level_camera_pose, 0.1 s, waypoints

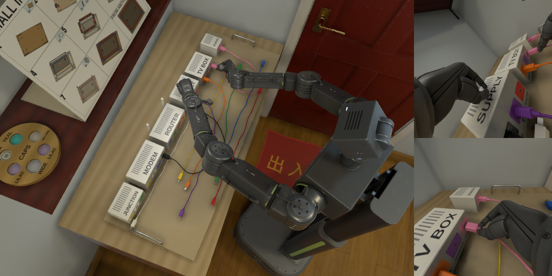R 92 1345 984, -65 69 32, 47 4 88, 0, tips 10 34 104, 13 48 106, 5 38 53, -8 35 47, -18 35 43. L -55 1288 832, -15 88 46, 26 48 -84, 0, tips 13 -36 101, 13 -51 106, 5 -36 62, -8 -34 56, -18 -33 50. Base. Camera 1397, 3 91 41, 100 -3 0
R523836496435569532547504588000t500500500i500500500m500500500r500500500l500500500 L486822458485588546526548416000t500500500i500500500m500500500r500500500l500500500 B500500500

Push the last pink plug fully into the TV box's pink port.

R522837496434568532547504588000t504516494i503480492m500500501r500499500 L486827458487588545526547415034t501539504i500499500
